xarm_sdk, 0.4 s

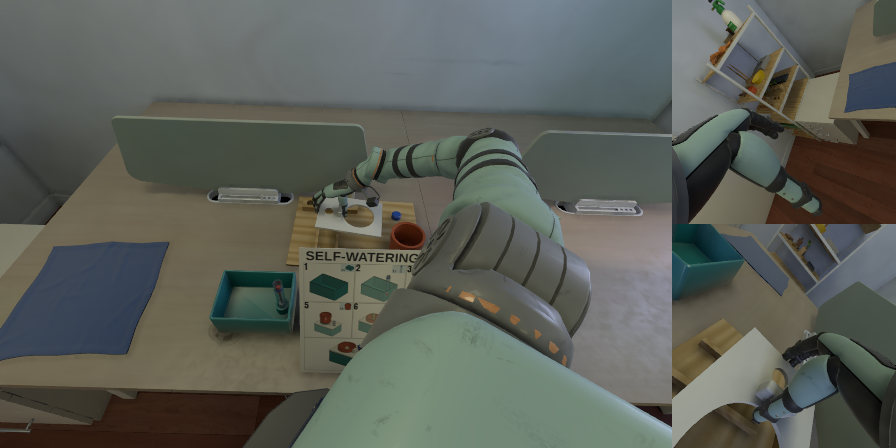R 402 -543 862, 8 4 -100, 87 48 9, 64, tips 13 2 106, 18 78 106, 3 79 105. L 384 409 1393, 0 1 -100, -100 0 0, 81, tips 13 10 103, 18 -89 104, 3 -90 105. Base. Head -54 48. Camera 54 -65 1482, 38 -54 -75, -81 -59 3
right.set_servo_cartesian([402.5, -542.6, 862.4, 174.7, 0.3, 118.7])
right.set_gripper_position(674)
right.move_thumb(12.8, 1.9, 106.2)
right.move_index(18.0, 78.0, 106.1)
right.move_middle(3.4, 78.8, 105.4)
left.set_servo_cartesian([384.0, 408.6, 1393.2, -180.0, 0.3, -90.1])
left.set_gripper_position(850)
left.move_thumb(12.7, 10.4, 103.3)
left.move_index(17.8, -89.1, 104.3)
left.move_middle(3.4, -89.5, 105.2)
base.move(0.0, 0.0, 0.0)
head.move(-53.7, 47.6)

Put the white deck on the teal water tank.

right.set_servo_cartesian([410.5, -517.0, 911.6, 174.9, 0.1, 127.3])
right.set_gripper_position(517)
right.move_thumb(13.7, 30.3, 105.1)
right.move_index(16.6, 56.8, 105.4)
right.move_middle(3.5, 66.5, 104.2)
left.set_servo_cartesian([384.2, 409.6, 1392.7, -180.0, 0.2, -90.1])
head.move(-53.5, 47.6)
